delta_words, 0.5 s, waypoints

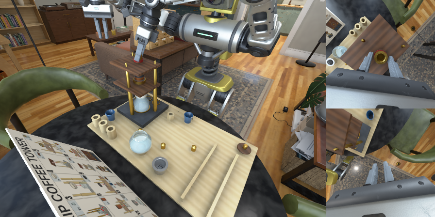R -267 192 747, 0 100 0, -100 0 -3, 17. L -90 231 617, -33 94 5, 14 0 99, 44. Base. Camera 1296, 2 64 77, 100 -4 0

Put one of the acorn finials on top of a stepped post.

R right 0 L right 28 up 46 near 28 cw 2 tipleft 3 B500500500
